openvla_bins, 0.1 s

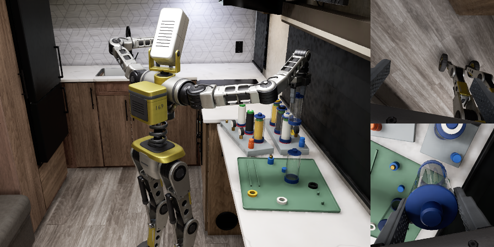R 534 -116 1713, 2 92 38, 81 -24 54, 58. L -128 -306 2243, 1 92 38, 68 27 -69, 110. Base. Camera 862, -1 -93 -38

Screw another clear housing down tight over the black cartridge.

131 120 134 128 115 123 114 128 128 128 128 128 128 255 128 128 128
